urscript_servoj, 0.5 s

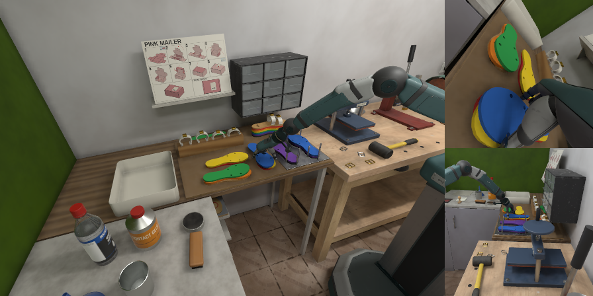R joints 49 59 75 7 -24, 531 -534 938, -13 -22 -97, 87 -50 0, 69, tips 15 -10 124, 15 104 124, 7 44 74. Torso joints 731. Base. Camera 972 261 1581, -23 -81 -54, -95 31 -6
servoj([0.8486, 1.0221, 1.3072, 0.1256, -0.4138])
rq_move(72)
set_thumb([0.015, -0.010, 0.124])
set_index([0.015, 0.104, 0.124])
set_middle([0.007, 0.044, 0.074])
set_torso([0.731])
set_base([0.000, 0.000, 0.0000])

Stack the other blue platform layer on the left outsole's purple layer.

servoj([0.8480, 1.0230, 1.3064, 0.1256, -0.4133])
rq_move(125)
set_thumb([0.016, -0.002, 0.126])
set_index([0.015, 0.094, 0.127])
set_middle([0.007, 0.044, 0.072])
set_base([0.000, 0.000, 0.0001])
